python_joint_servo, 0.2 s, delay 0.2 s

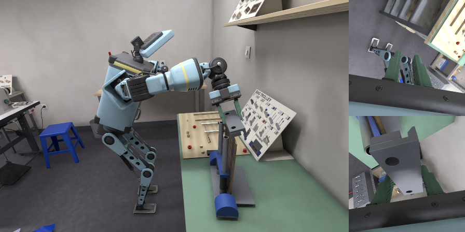R joints 147 66 -113 78 67 -91 107, 547 -631 1102, 19 -52 -83, 95 -10 28, 51. L joints 90 115 -83 120 -51 60 10, 292 457 935, 20 -55 -81, 29 -76 58, 23. Torso joints 418. Base. Camera 338 -1248 1403, -1 91 -40, 100 -2 -7
right.servo_j([2.564, 1.154, -1.973, 1.358, 1.175, -1.594, 1.874])
right.gripper.move(0.051)
left.servo_j([1.572, 2.013, -1.445, 2.090, -0.889, 1.047, 0.167])
left.gripper.move(0.023)
torso.move(0.418)
base.move(0.000, 0.000, 0.000)

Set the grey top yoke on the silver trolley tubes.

right.servo_j([2.584, 1.252, -1.961, 1.499, 1.140, -1.652, 1.907])
right.gripper.move(0.041)
